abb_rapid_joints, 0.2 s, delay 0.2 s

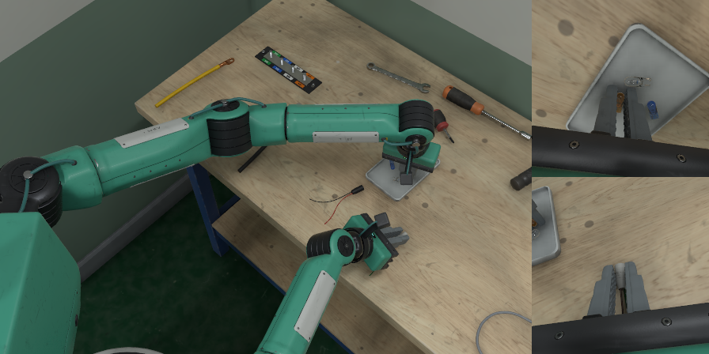R joints 70 -18 -88 46 -155 42 59, 743 308 18, 71 41 -57, 50 -87 0, 11. L joints 71 34 -57 45 -122 91 -109, 779 466 18, 4 10 -99, -91 41 0, 9. Torso joints 609. Camera 565 -329 1225, -7 55 -83, 100 0 -8
T_ROB_R: MoveAbsJ [70.1,-18.3,-88.5,46.3,-154.7,42.3,58.9], vmax, fine, tool0;
T_ROB_R: g_MoveTo 11.4;
T_ROB_L: MoveAbsJ [70.9,34.1,-57.4,44.9,-122.4,91.3,-109.0], vmax, fine, tool0;
T_ROB_L: g_MoveTo 8.5;
Set_torso [609.0];

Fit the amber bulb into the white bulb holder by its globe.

T_ROB_R: MoveAbsJ [70.2,-18.2,-88.5,46.4,-154.7,42.4,58.9], vmax, fine, tool0;
T_ROB_R: g_MoveTo 0.4;
T_ROB_L: MoveAbsJ [72.5,34.1,-57.5,45.9,-122.6,93.9,-105.0], vmax, fine, tool0;
T_ROB_L: g_MoveTo 0.0;
